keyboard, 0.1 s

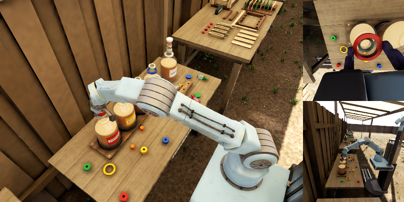R -282 759 618, -31 94 15, 42 0 91, 61. Base. Camera 1050, -2 74 67, 100 3 0

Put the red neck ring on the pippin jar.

> f3 x6
